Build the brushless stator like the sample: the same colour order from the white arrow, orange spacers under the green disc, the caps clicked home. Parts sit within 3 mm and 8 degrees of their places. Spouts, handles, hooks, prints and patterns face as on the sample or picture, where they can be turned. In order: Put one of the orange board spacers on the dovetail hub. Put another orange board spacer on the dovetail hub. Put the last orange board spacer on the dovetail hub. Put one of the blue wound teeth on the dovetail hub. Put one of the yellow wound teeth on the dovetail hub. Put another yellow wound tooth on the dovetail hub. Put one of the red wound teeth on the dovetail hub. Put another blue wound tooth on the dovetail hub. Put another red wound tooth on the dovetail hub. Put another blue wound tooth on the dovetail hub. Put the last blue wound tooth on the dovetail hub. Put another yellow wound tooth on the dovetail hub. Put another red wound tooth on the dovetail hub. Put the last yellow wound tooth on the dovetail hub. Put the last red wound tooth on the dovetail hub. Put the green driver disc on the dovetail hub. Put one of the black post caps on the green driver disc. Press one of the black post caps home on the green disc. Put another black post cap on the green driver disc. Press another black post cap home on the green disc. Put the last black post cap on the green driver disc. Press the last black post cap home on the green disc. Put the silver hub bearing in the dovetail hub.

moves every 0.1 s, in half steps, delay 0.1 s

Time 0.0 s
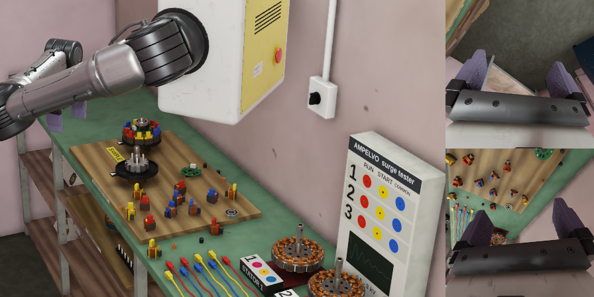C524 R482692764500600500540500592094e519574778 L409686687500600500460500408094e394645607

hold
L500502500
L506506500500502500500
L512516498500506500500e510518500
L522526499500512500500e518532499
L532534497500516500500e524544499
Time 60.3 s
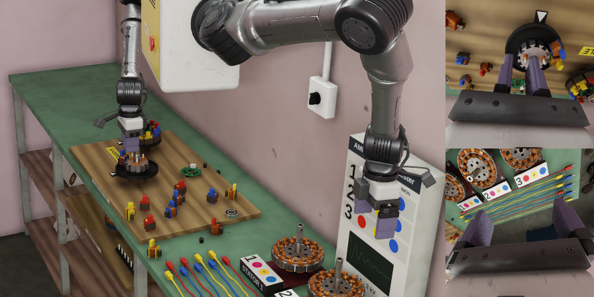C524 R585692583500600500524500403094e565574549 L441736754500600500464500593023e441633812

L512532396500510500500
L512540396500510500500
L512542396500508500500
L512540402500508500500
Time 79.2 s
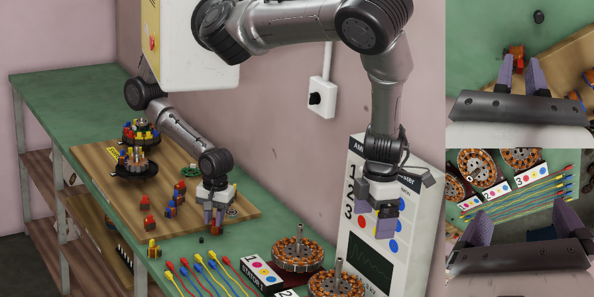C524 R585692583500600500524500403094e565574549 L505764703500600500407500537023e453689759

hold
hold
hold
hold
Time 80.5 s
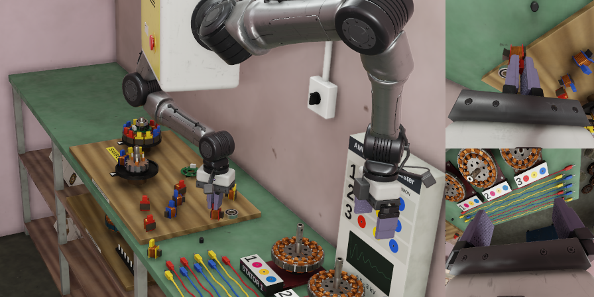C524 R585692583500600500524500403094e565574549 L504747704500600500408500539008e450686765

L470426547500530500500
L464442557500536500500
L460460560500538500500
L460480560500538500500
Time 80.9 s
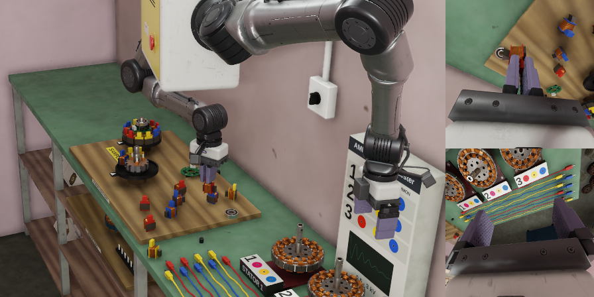C524 R585692583500600500524500403094e565574549 L498733714500600500419500558008e448676781

L460494560500538500500e503442578
L462500561500538500500e507440574
L462502561500538500500e505436568
L460502560500538500500
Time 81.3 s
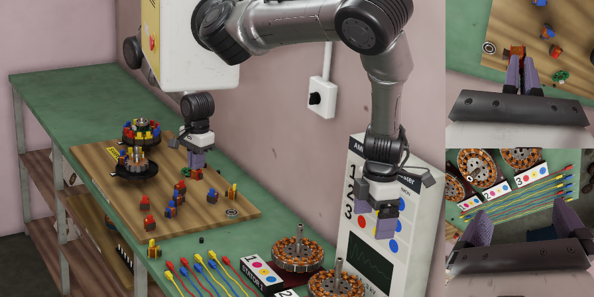C524 R585692583500600500524500403094e565574549 L489731728500600500438500579008e448663797

L460500560500538500500
L462498561500538500500
L462500561500538502500
L460500560500538502500
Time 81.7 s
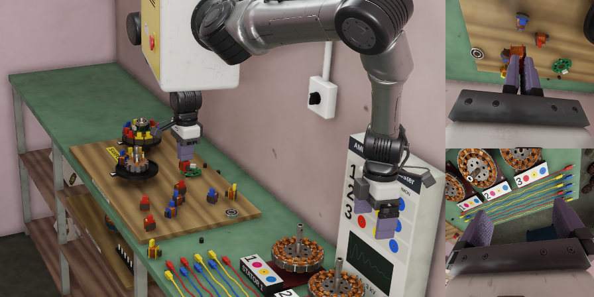C524 R585692583500600500524500403094e565574549 L481731741500600500463500593008e449649809

L460500560500538500500
L460500560500538500500
L460500560500538500500
L462500561500538500500
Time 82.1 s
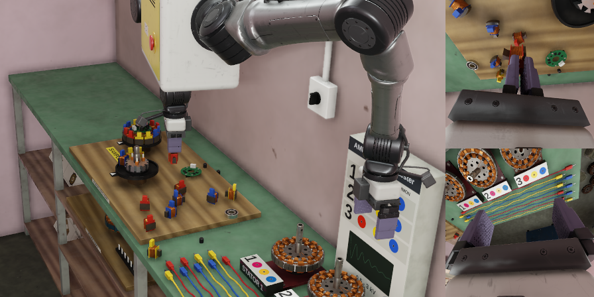C524 R585692583500600500524500403094e565574549 L472731754500600500491500600008e451634816

L460500560500538500500
L460498558500538500500
L460500558502538500500
L462500561502538500500
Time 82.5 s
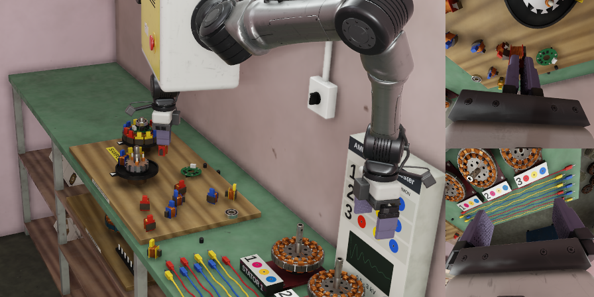C524 R585692583500600500524500403094e565574549 L463731767500600500520500598008e453623820

L462500561500538500500
L464506557500536500500
L466516551500532500500
L473528537500524500500
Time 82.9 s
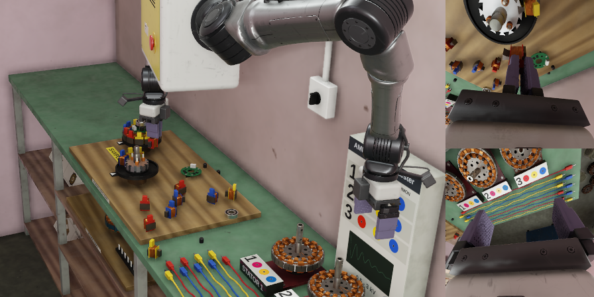C524 R585692583500600500524500403094e565574549 L455733779500600500546500589008e455617822

L483534523500514502500
L494530510500506502500
L500522504
hold
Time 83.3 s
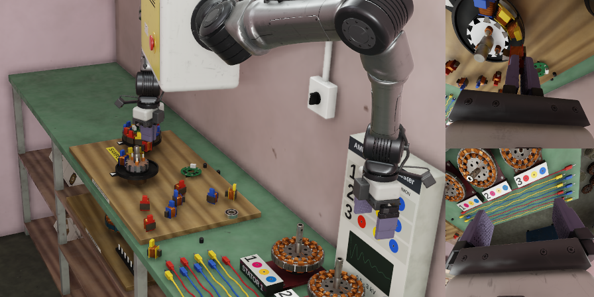C524 R585692583500600500524500403094e565574549 L452739784500600500554500584008e454620821

hold
L500500500
hold
L500500498500500498500
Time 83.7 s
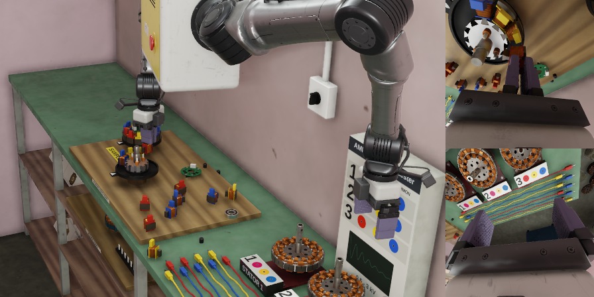C524 R585692583500600500524500403094e565574549 L452740784500600500554500584008e453621821

L502502498
L502504496
L500506496
L500510498
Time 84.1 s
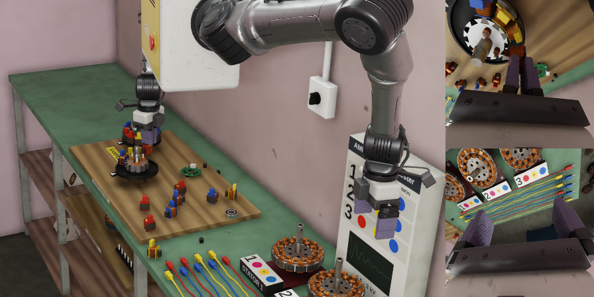C524 R585692583500600500524500403094e565574549 L453741783500600500554500584008e453622821

L500512500
L500510500
L500510500
L500512500
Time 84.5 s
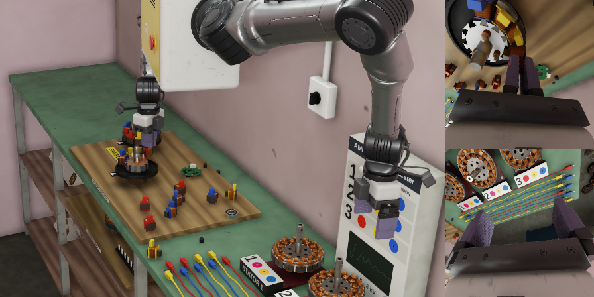C524 R585692583500600500524500403094e565574549 L453743783500600500554500584008e452624820

L500512500
L500510500
L500510502
L500512500
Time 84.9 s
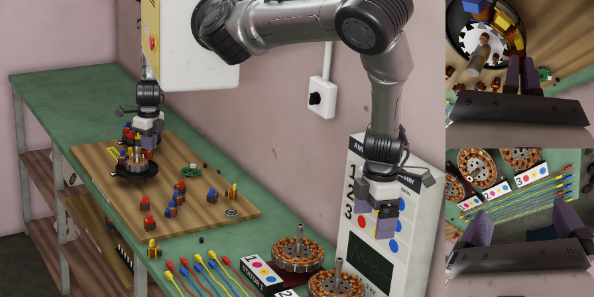C524 R585692583500600500524500403094e565574549 L452746783500600500554500584008e452626819

L500512500
L500514500
L500516500
L500516500
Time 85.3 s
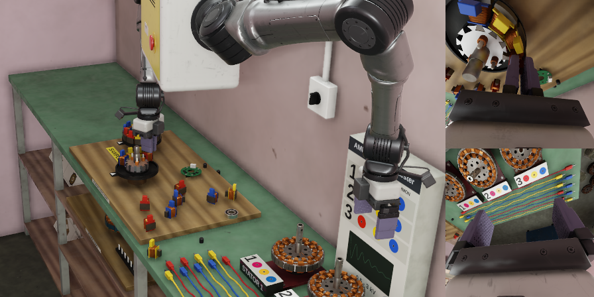C524 R585692583500600500524500403094e565574549 L453748783500600499554500584008e452628819

L500516500
L500516500
hold
hold
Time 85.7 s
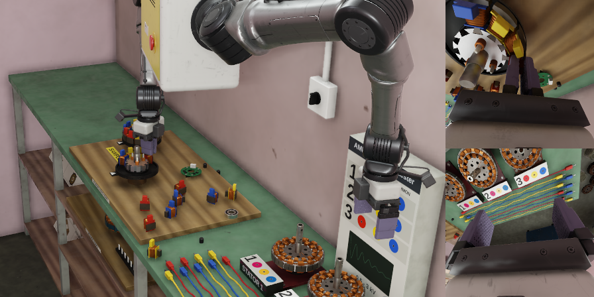C524 R585692583500600500524500403094e565574549 L453749783500600499554501584008e451629818

L500506498
L500502498
L500500498
hold
hold
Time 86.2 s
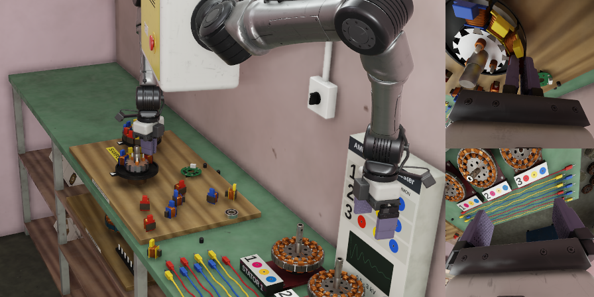C524 R585692583500600500524500403094e565574549 L453749783500600500554500584008e451629818

L500502500500500500510
L500502500500500500507
hold
hold
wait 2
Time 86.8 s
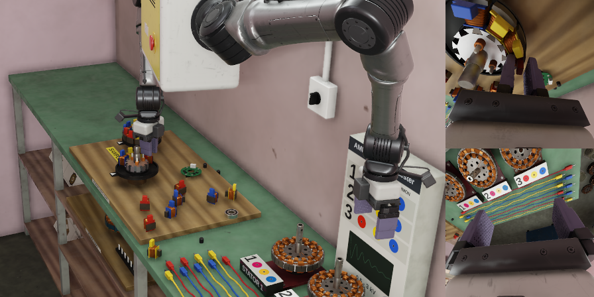C524 R585692583500600500524500403094e565574549 L453749783501600500554500584015e451629818

L500496500
L500490500
L500482500
L500474500
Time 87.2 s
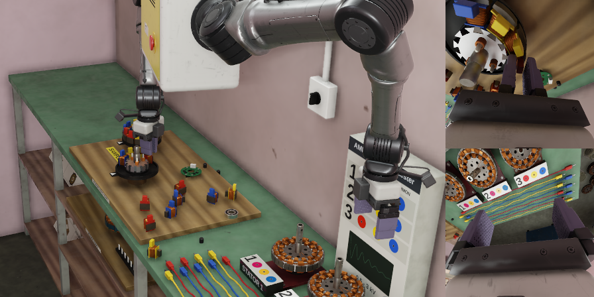C524 R585692583500600500524500403094e565574549 L453748783500600500554500584015e451627819

L502474496500502500500
L509480486500506500500
L517488465500512500500
L528496443500520500500
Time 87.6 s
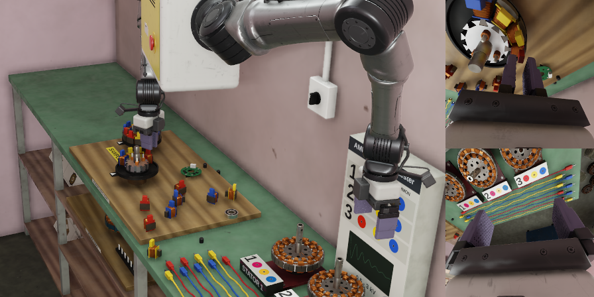C524 R585692583500600500524500403094e565574549 L454743781500600500557500582015e452625819

L537500425500526500508
L541500420500528500500
L541500416500530500500e505556482
L541500416500530500500
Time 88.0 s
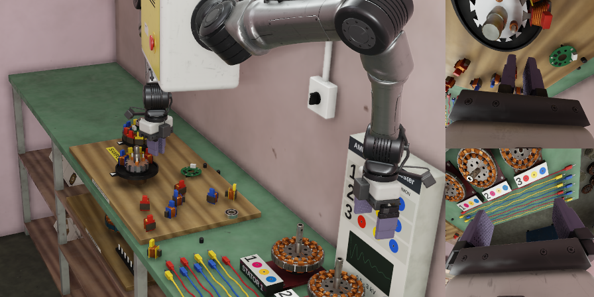C524 R585692583500600500524500403094e565574549 L461743765500600500571500570023e452635816

L545506416500530500500
L541514416500530500500
L541526418500528500500
L539538421500526500500
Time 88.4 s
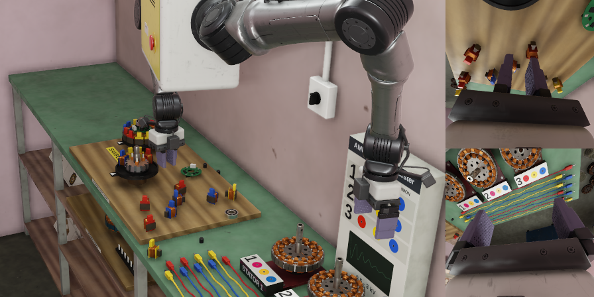C524 R585692583500600500524500403094e565574549 L470745747501600500585500552023e454652809

L533540435500522500500
L522532457500516500500
L511520478500508500500
L502508492
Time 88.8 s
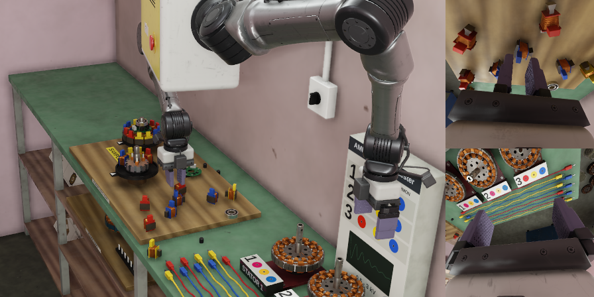C524 R585692583500600500524500403094e565574549 L477752735500600500592500539023e456663801

hold
hold
L500512500
L500526500
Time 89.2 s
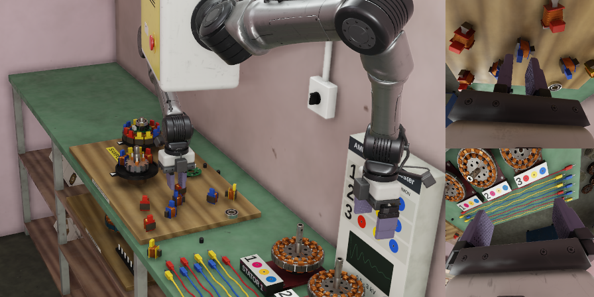C524 R585692583500600500524500403094e565574549 L477753734500600500592500539023e457664800

L502532498
L502530500
L500518500
L500506500
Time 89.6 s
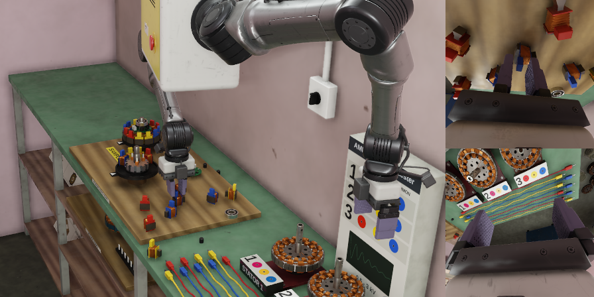C524 R585692583500600500524500403094e565574549 L477759734500600500592500539023e457666798

hold
L500500500500500500478
hold
hold
hold
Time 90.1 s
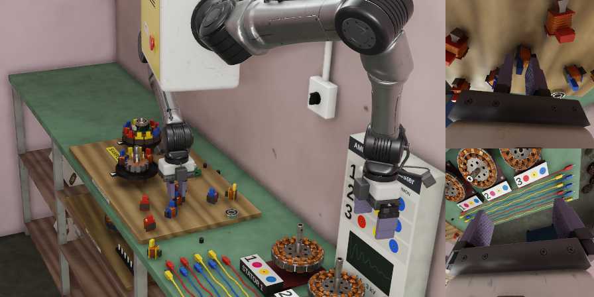C524 R585692583500600500524500403094e565574549 L477759734500600500592500539015e457666798

hold
hold
L500498500
L500488500
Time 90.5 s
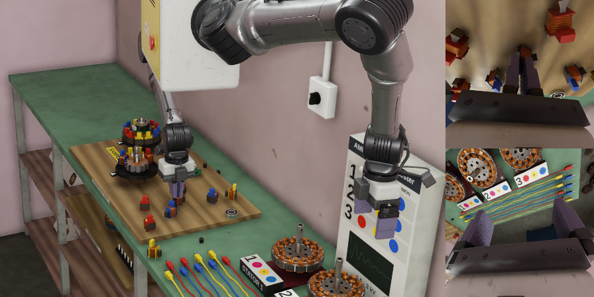C524 R585692583500600500524500403094e565574549 L477759734500600500592500539008e457666798

L498476502
L492460508500504500500
L481446517500506500500
L463438531500510500500e492444542
